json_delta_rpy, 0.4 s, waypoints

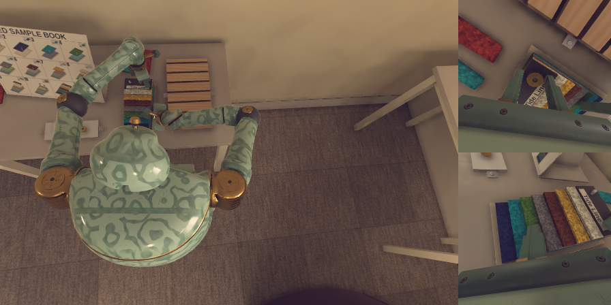R 428 108 43, 33 75 -57, 91 -8 41, 0. L 579 106 74, 0 -1 -100, -93 -37 0, 38. Base. Camera -27 -168 1102, 26 -10 -96, 0 -100 10

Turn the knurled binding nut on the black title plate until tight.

{"right": {"position": {"x": -0.4, "y": -0.2, "z": -1.5}, "rotation": {"roll": -0.1, "pitch": 0.0, "yaw": 0.0}}, "left": {"position": {"x": -0.7, "y": -1.0, "z": -0.5}, "rotation": {"roll": 0.5, "pitch": 0.8, "yaw": 48.4}}}
